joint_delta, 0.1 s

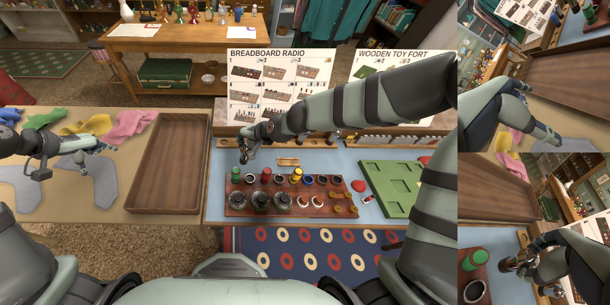R joints 142 10 27 117 8 4 -26, 493 -44 926, 0 1 -100, 83 56 1, 32, tips 13 17 104, 20 62 105, 5 61 105, -8 35 47. L joints 151 9 -58 118 -62 -18 -54, 402 387 975, 0 0 -100, -86 50 0, 61, tips 12 11 103, 13 -89 104, 5 -36 62, -9 -34 55. Torso joints 671. Base. Camera 127 14 1396, 59 0 -80, 2 -100 1

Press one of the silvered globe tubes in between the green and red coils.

R530518488595514563527486t501517496i499491498m500491497r500500500 L499500501499500500501501t500500500i500499500m500500500r500500500 B500500500
